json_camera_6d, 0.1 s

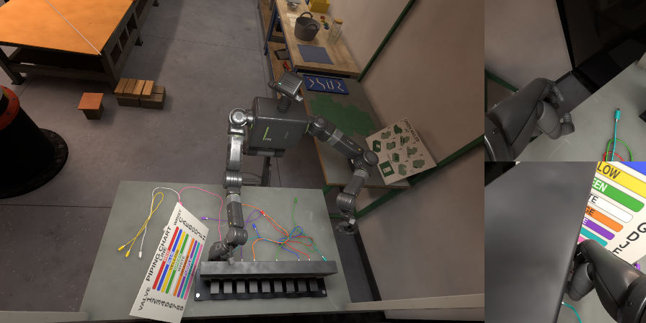R -111 490 1070, 8 81 58, -99 2 10, 2, tips 17 34 106, 18 57 108, 7 45 62, -10 43 56, -22 42 51. L 532 381 1179, -32 75 57, -94 -33 -10, 14, tips 17 -27 106, 17 -68 108, 6 -43 74, -10 -40 66, -22 -39 60. Base. Camera 2057, 15 -56 -81
{"right": {"position": [-0.111, 0.490, 1.070], "rotation": [-0.066, 0.587, -0.807, -0.995, 0.023, 0.098], "gripper": 0.002, "thumb": [0.017, 0.034, 0.106], "index": [0.018, 0.057, 0.108], "middle": [0.007, 0.045, 0.062], "ring": [-0.010, 0.043, 0.056], "little": [-0.022, 0.042, 0.051]}, "left": {"position": [0.532, 0.381, 1.179], "rotation": [-0.111, 0.568, -0.815, -0.940, -0.327, -0.101], "gripper": 0.014, "thumb": [0.017, -0.027, 0.106], "index": [0.017, -0.068, 0.108], "middle": [0.006, -0.043, 0.074], "ring": [-0.010, -0.040, 0.066], "little": [-0.022, -0.039, 0.060]}, "base": [0.000, 0.000, 0.000]}

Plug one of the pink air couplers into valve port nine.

{"right": {"position": [-0.113, 0.490, 1.066], "rotation": [-0.064, 0.584, -0.809, -0.995, 0.025, 0.096], "gripper": 0.000, "thumb": [0.019, 0.048, 0.099], "index": [0.021, 0.042, 0.098], "middle": [0.007, 0.045, 0.062], "ring": [-0.011, 0.043, 0.056], "little": [-0.021, 0.041, 0.051]}, "left": {"position": [0.532, 0.381, 1.179], "rotation": [-0.110, 0.568, -0.815, -0.940, -0.326, -0.100], "gripper": 0.014, "thumb": [0.017, -0.027, 0.106], "index": [0.017, -0.068, 0.107], "middle": [0.006, -0.043, 0.074], "ring": [-0.010, -0.040, 0.066], "little": [-0.021, -0.039, 0.060]}, "base": [0.000, 0.000, 0.000]}
